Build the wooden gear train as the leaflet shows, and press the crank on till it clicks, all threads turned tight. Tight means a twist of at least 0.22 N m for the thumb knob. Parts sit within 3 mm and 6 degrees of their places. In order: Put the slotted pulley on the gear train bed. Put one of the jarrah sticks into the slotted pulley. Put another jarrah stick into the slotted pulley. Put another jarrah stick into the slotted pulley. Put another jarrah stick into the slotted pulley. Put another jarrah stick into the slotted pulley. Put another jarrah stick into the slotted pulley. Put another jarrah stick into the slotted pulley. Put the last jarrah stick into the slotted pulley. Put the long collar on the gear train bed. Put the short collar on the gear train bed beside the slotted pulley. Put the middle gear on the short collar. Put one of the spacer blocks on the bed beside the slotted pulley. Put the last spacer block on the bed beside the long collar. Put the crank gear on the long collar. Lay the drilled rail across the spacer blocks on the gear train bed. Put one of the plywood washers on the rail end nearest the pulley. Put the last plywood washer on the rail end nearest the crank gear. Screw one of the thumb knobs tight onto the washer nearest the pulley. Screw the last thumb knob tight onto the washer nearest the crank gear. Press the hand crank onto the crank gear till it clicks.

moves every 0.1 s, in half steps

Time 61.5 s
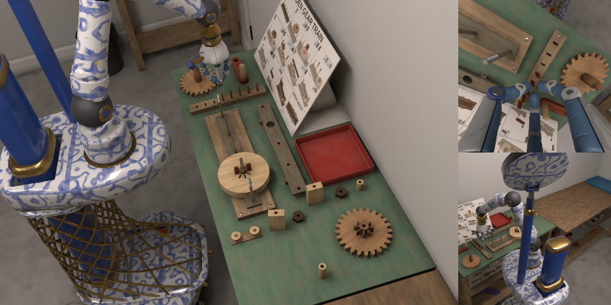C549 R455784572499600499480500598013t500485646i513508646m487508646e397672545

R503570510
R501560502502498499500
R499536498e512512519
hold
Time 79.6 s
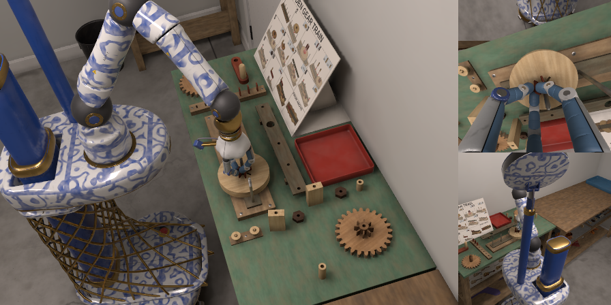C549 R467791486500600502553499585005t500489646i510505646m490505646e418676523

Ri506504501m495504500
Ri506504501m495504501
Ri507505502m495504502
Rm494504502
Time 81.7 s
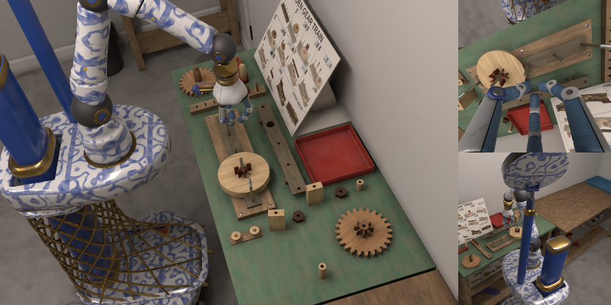C549 R468773517500600501560500580014t500485646i513507647m487508647e400669531

R502532606500508500500
R502532606500508500500
R501532604502508499500
R501534604503508500500
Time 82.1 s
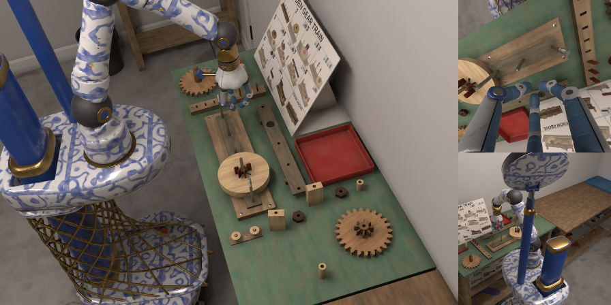C549 R469780539500600500564500576014t500485646i513507647m487508647e402672542

R501532604503506500500
R502532606502506499500e507530560
R502532606500508500500
R501534604500508500500
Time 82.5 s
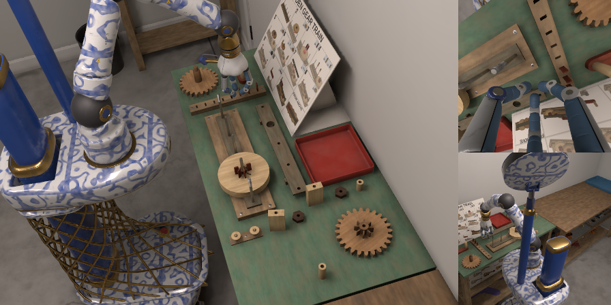C549 R469787561499600500568501573014t500485646i513507647m487508647e403678554

R500534597502508499500
R500534573
R501532544502502499500
R503522520
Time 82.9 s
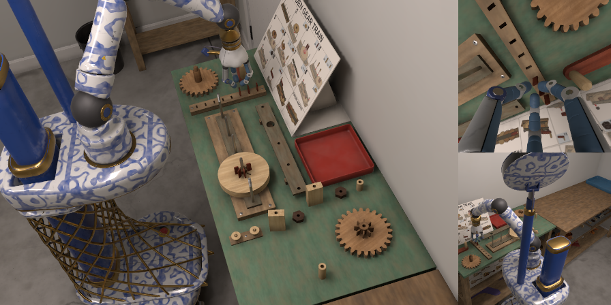C549 R469795579499600499572501569014t500485646i513507647m487508647e405685563

hold
hold
hold
hold
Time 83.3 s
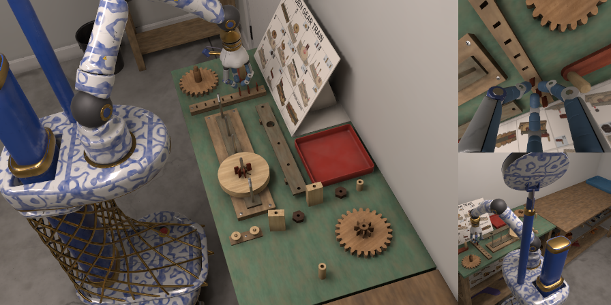C549 R469796580500600500572500569014t500485646i513507647m487508647e406685564

R500510497500502500500
R500520497
R500524500500502500500
R498520501
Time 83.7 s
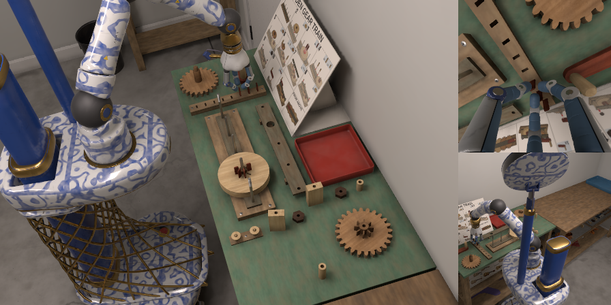C549 R469799580500600500573500569014t500485646i513507647m487508647e407687564

R498512501
hold
hold
Rt500502500i497498500m503498500
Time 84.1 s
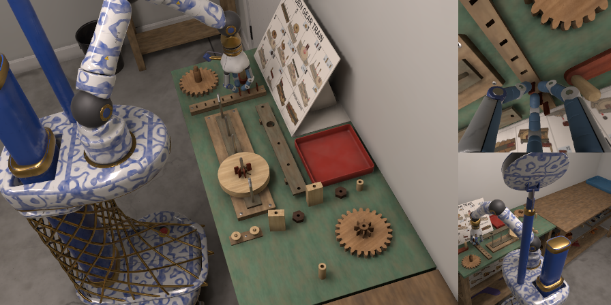C549 R469801580500600500573500568014t500485646i513507647m487508647e408688565

Rt500505500i495497500m505497500
Ri495497500
Rt500505500i495497499m505497499
Rt500503500i494497499
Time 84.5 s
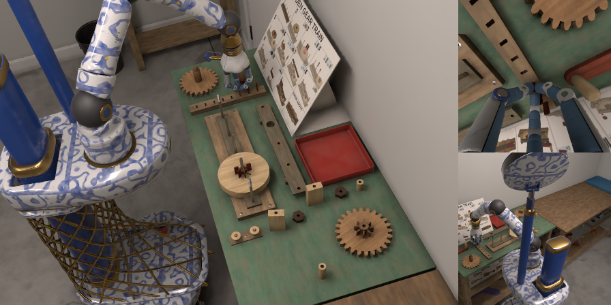C549 R469801580500600500573500568003t500490647i508504647m491506647e408687565

Rt500501499i497499498m503498498
hold
Ri499499498
Rt500502499i499500500
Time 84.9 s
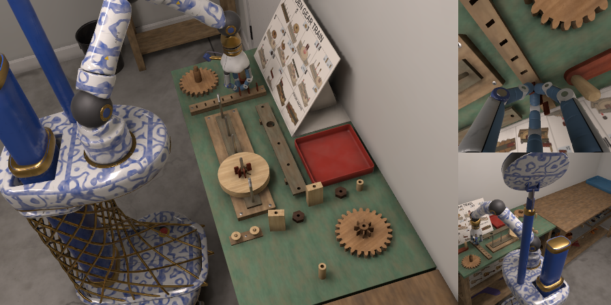C549 R469801580500600500573500568002t500490646i507504646m492505647e408687565

hold
hold
R500470497
R500444487500504500500e478476484
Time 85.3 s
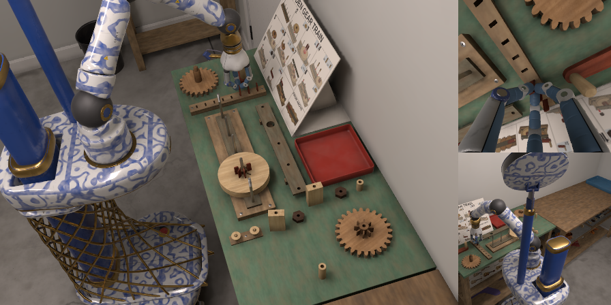C549 R469797580500600500573500568002t500490646i507504647m492505647e407686564

R502438456500512500500e480468473
R504452425500520500500e487468462
R507466402500524500500i499499499m501497499e494472459
R506476395498528501500
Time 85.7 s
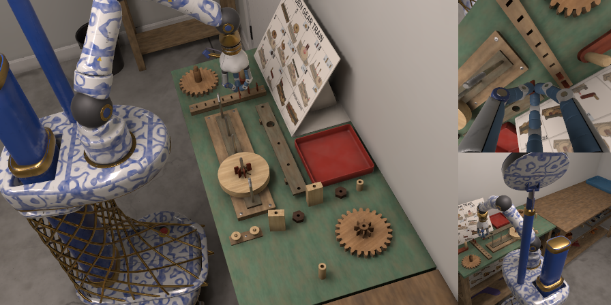C549 R470788564500600501582499557002t500490646i507504647m492505647e403680557

R506482395498528501500
R506484395498528501500
R507482392498528501500
R505482394498528501500
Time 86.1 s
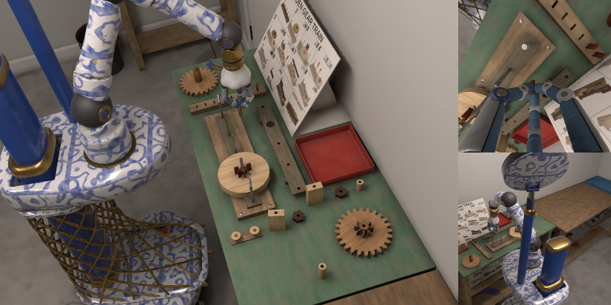C549 R471784542500600500592500539002t500490646i507504646m491505647e404676548

R505482394500528500500e508492471
R505482394500528500500
R505482394497526500500
R507484392497528500500
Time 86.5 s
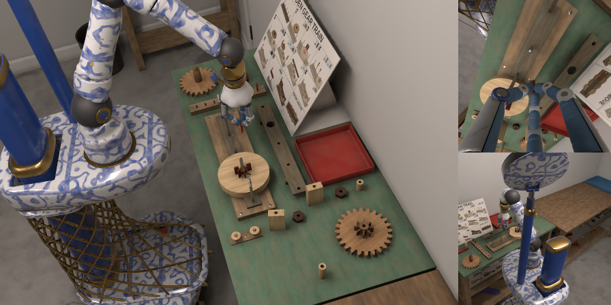C549 R472780519500600501598500520002t500490646i507504646m491505647e407674541

R507484392498528501500
R506488398498526501500
R506510411498522501500
R503534430499518498500e546522491
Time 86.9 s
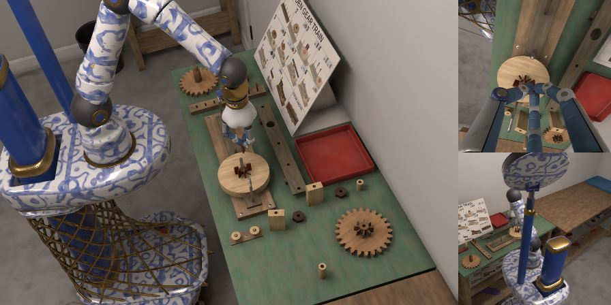C549 R473781499499600501600501502002t500490646i507504646m491505647e413675535

R503548458499512498500
R500546483
R499528496
hold
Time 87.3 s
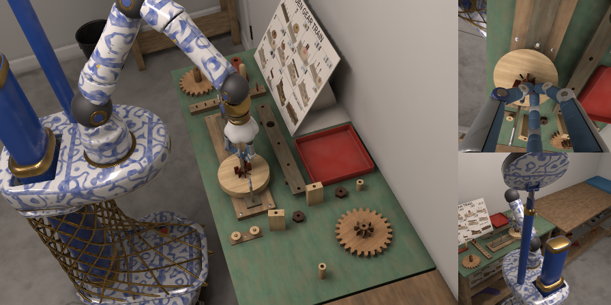C549 R473788496500600500600500498002t500490646i507504646m491505647e420679535

hold
hold
hold
R501502502
R501502502500498500500
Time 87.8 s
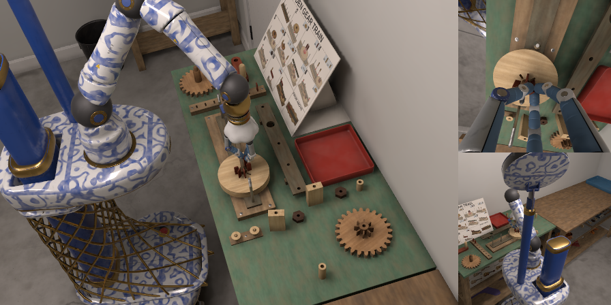C549 R473788496500600500600500498002t500490646i507504646m491505647e420679535

R501506502
R500508500500498500500
R500510500
R500510500
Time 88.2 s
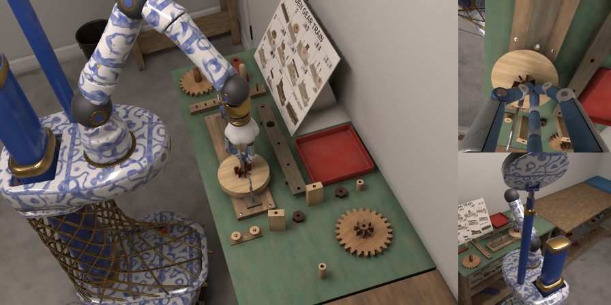C549 R474790496500600500600500500002t500490646i507504646m491505647e420680535

hold
hold
hold
R500502500
Ri500499499m501499499
